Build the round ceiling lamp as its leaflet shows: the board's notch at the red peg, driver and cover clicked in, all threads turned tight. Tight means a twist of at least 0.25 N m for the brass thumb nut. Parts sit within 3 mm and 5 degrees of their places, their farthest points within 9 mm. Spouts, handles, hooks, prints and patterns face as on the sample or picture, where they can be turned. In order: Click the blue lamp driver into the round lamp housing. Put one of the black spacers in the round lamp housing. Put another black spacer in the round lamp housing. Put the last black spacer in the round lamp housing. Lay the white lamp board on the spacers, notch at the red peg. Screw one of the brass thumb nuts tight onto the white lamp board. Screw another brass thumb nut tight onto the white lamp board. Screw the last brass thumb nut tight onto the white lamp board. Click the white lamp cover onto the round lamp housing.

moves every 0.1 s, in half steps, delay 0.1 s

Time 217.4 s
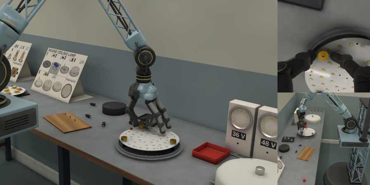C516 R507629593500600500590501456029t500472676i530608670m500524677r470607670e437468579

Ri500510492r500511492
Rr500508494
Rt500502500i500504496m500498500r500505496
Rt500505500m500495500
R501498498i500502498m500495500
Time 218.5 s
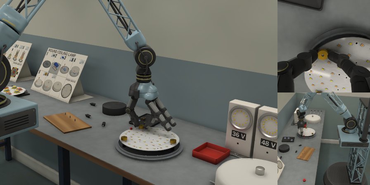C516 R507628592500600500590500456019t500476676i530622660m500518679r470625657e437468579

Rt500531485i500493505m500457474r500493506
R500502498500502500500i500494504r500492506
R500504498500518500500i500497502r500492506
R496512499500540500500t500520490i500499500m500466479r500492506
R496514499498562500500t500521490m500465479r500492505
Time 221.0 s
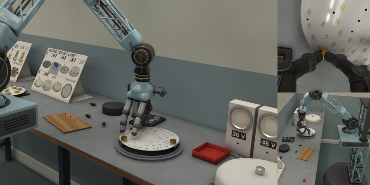C516 R506627592500600501446500416002t500486672i530608670m500511675r470594676e423478599

R500520502500550500500e493528529
R500520502498542500500
R500520502498530500500
R502520501500520500500
R502520500500512502500
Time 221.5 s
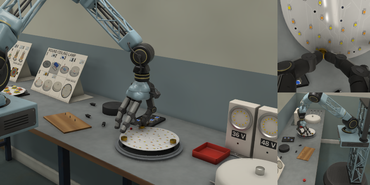C516 R506627592500600500419500442002t500486672i530608670m500511675r470594676e419482605

hold
hold
R500514500t500521489m500464478r500501500
R500508500t500513494i500504497m500475486r500508497
R502502500t500498500i500505496m500497497r500520489
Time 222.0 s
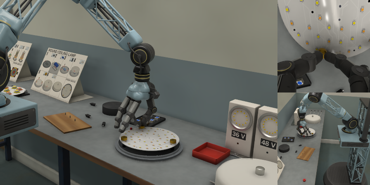C516 R506627592500600501417500445002t500486672i530608670m500511675r470595676e420482605

R502500500t500488503i500512491m500513502r500522487
R502496500t500485503i500512490m500516503r500519487
R500490500t500484504m500516504r500513490
R498476499i500505496m500507502
R496460493500496500500t500497501i500506495m500501500
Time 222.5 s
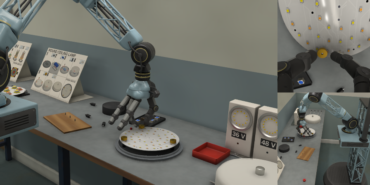C516 R506625592500600500416500446030t500472676i530616664m500526678r470623659e419482604

R487462474500472500500t500501500i500505496m500499500
R479476456500446500500i500505496
R473488443500430498500i500505496
R468496440500422498500i500504496
R466500438500420500500
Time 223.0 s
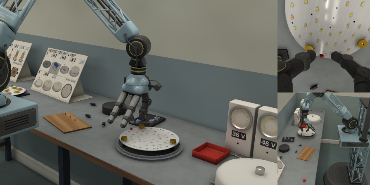C516 R501618582500600501445501417031t500472676i530623659m500526678r470624657e418470594

R468502438498420500500e517458438
R471508441498420500500e520466441
R473516449498420500500e527474444
R479522456500418500500e534480446
R481524464500418500500e537484450
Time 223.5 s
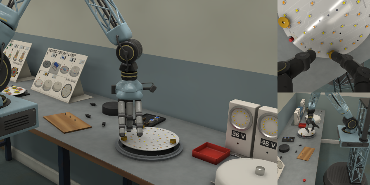C516 R493621567500600500517500402031t500472676i530624657m500526678r470624657e424459577

R484524471500422500500
R489518480500432500500
R493512487500450500500
R497506495500476500500
hold
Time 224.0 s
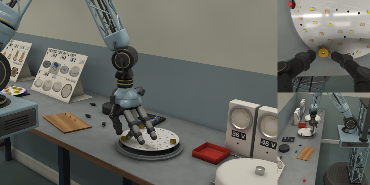C516 R490626561500600500570500429031t500472676i530624657m500526678r470624657e432456565

hold
R502508500
R501514498
R501512498
hold
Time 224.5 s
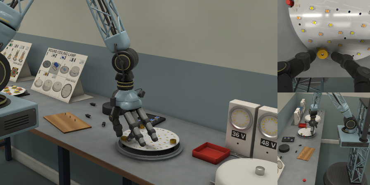C516 R490628560500600500570500429031t500472676i530624657m500526678r470624657e434457565

hold
R498502500t500502500m500498500
R498504500t500505500m500495500
Rt500505500m500495500
Rt500505500m500495500
Rt500502500m500495500
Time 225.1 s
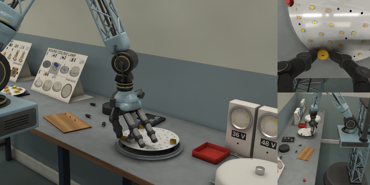C516 R490628561500600500570500429024t500475676i530624657m500522678r470624657e435457565

Rt500500499m500495500
Rt500502499m500499499
Rt500513496i500497503m500483493r500498501
R500502500t500524490i500493506m500467483r500495504
R500504500498502500500t500532485i500493506m500457474r500493506
R500504500498508500500t500530485i500492506r500492506
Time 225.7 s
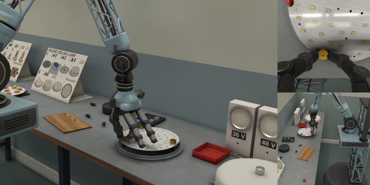C516 R490628561500600501570500429016t500478676i530622659m500517678r470622659e435457565

R500506500500518500500i500492506r500492506
R500506498500532500500i500492506r500492506
R501506498500542500500t500529486i500492505r500492505
R502508500500550500500i500492505r500492505
R504506501500552498500i500492505r500492505
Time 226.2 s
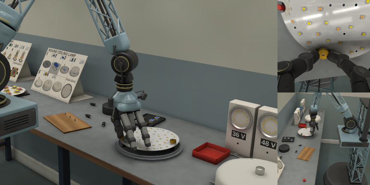C516 R489629560499600500554501416014t500479675i530610669m500517677r470610668e434458568

R506506500498550499500i500492505r500492505
R506506500498544500500
R510506500500532498500
R512506499500522498500
R512506499500514498500
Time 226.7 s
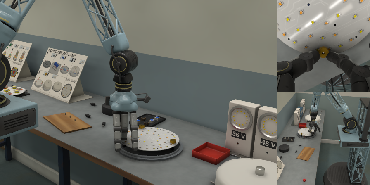C516 R488629561499600501518501402013t500480674i530600675m500516676r470600675e431460573

hold
hold
R506502499t500515494m500478490
R500500500t500501500m500499500
R500498500t500499500m500501500
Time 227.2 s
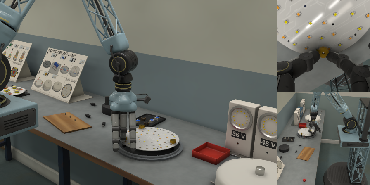C516 R488629561499600501512501401013t500480674i530599675m500516677r470599675e431460573

R502494500
R502492500t500499499
R500486500m500500499
R500472498t500495500i500502499m500505500r500502499
R505456495t500492501i500513492m500510501r500513492
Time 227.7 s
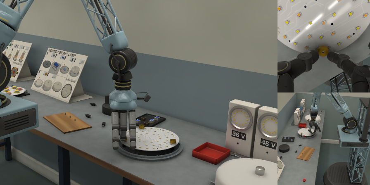C516 R488626561500600500511500401017t500478674i530599675m500517676r470599675e427458573

R532448478500502500500i500519488m500510501r500519488
R560450460498504500500t500495501i500518487r500518487
R583462444498508500500t500497501i500512491r500511491
R594474437500510500500i500508493r500508493e550520496
R598482432500514500500
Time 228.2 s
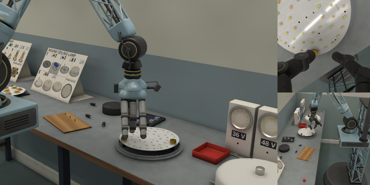C516 R499615553500600500508500400035t500470675i530619662m500528678r470619662e427456569

R602488431500514500500i500502498
R600492432500514500500i500504496
R600494432500514500500r500501499
R598496432500514498500
R598500432500514498500i500503497
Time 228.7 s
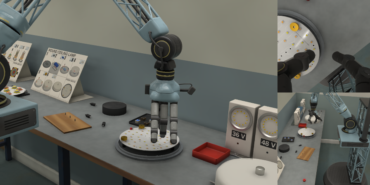C516 R526612535499600500496500400036t500469676i530621660m500528678r470624657e446465567

R600500432500514498500
R601500434500514498500
R600500432500514498500i500503497e574556473
R600500432500514498500e573560469
R600500432500514498500e571560462
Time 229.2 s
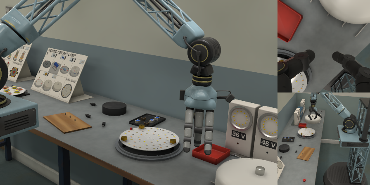C516 R553611516499600500482500402036t500469676i530620661m500528678r470624657e467479561

R598500432501514498500i500503497e569560454
R598500432501514498500
R599500434500514498500i500503497
R594504437500514498500i500506494
R583508444499514496500
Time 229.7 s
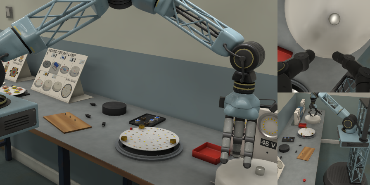C516 R580611498498600500470499405036t500469676i530618663m500528678r470624657e486497548

R560512458501510496500
R537514474501506498500
R518510489
hold
hold
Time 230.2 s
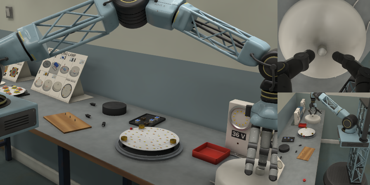C516 R594615488499600500462500407036t500469676i530619662m500528678r470624657e496509536

hold
R495510505
R488520509
R489524507
R497524503
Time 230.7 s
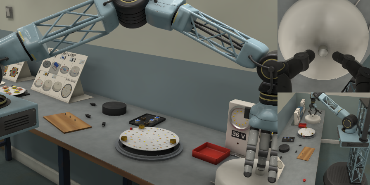C516 R593617489500600500462500407036t500469676i530619662m500528678r470624657e495509538

R500524500
R500522500
R498512500
R500504500
hold
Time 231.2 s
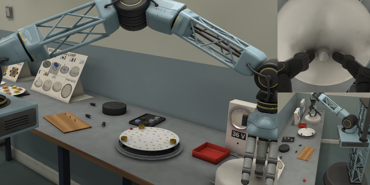C516 R593622490500600500462500407036t500469676i530619662m500528678r470624657e496511538

R500502500m500501501
Rt500501501m500500501
Rt500504500m500496500
Rt500505500m500496500
Rt500505500m500495500
Rt500505500m500496500
Rt500505500m500496500
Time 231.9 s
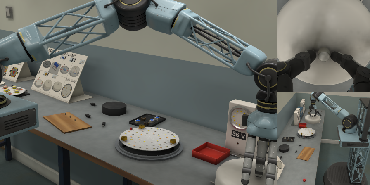C516 R593622490500600501462500407029t500472676i530619662m500524678r470624657e496511538

Rt500506500m500495500
Rt500506500m500499500
Rt500506500m500501500
Rt500505498m500494498r500500501
Rt500512495i500503498m500480493r500495504
R498504499498500500500t500518492i500499501m500470487r500493506
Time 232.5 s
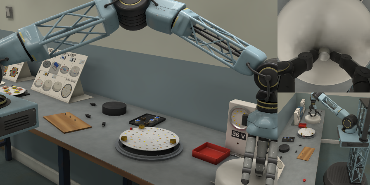C516 R593622490500600501462501407022t500477676i530619662m500522678r470624657e496511538

R498500499t500520491i500495504m500468485r500492506
R498480500t500521491i500492506r500492506
R493456506i500492506r500492506e487478514
R475434525500498500500i500494504r500492505e468452531
R452426547500494500500i500494504r500492505e454432547
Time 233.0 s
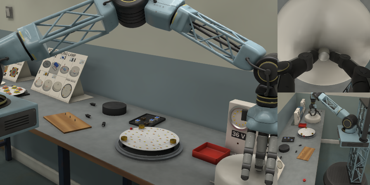C516 R592617491500600500462500407019t500478676i530612668m500520678r470612667e495509539

R434430566500488500500i500495503r500492505
R422444577498484500500i500495503r500492505
R416458583498482500500i500496502r500492505
R412468586500482502500i500496502r500492504
R411478588500482502500i500496502
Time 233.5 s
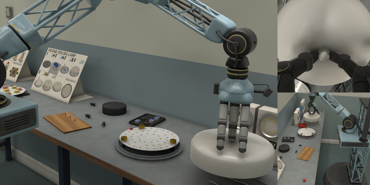C516 R573602510501600500474500403019t500478676i530604672m500520678r470600674e478488554

R411488588500480502500i500496502r500496502e422446550
R409494591500480502500i500496502e423452548
R409498591499482502500e423454540
R411498588499482502500i500497501e422454534
R411498588500482502500e422458528
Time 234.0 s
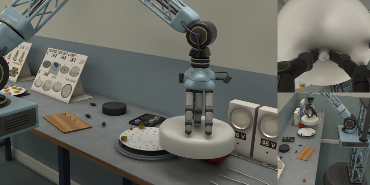C516 R549600533501600500491500400019t500478676i530599675m500520678r470595676e457473566

R411498588500482502500i500497501
R411498588500482502500
R411498588500482502500
R412500586500484502500
R420504578500488500500
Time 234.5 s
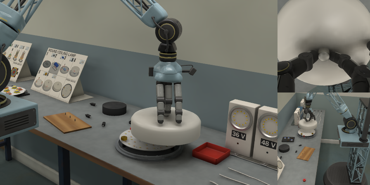C516 R522600559500600500510500400019t500478675i530596676m500520678r470595677e431460573

R436512565500492500500
R462524538500496502500
R487532514
R500522500
R501506498
